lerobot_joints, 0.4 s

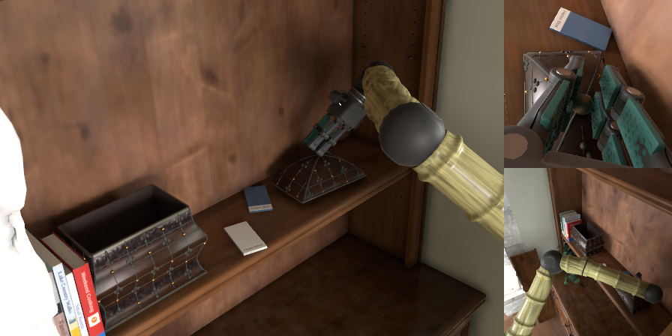R joints 130 7 -85 93 -87 98 -113, 617 -752 1422, 69 21 -69, 30 -96 0, 20. Torso joints 777. Camera 680 649 2121, 7 -87 -48, -100 -5 -6
{"j1.pos": 129.9, "j2.pos": 7.2, "j3.pos": -84.5, "j4.pos": 93.0, "j5.pos": -86.8, "j6.pos": 97.6, "j7.pos": -112.9, "grip.pos": 18, "t1.pos": 776.8}

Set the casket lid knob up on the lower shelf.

{"j1.pos": 129.3, "j2.pos": 7.4, "j3.pos": -84.0, "j4.pos": 93.6, "j5.pos": -86.5, "j6.pos": 97.2, "j7.pos": -113.8, "grip.pos": 0, "t1.pos": 776.8}
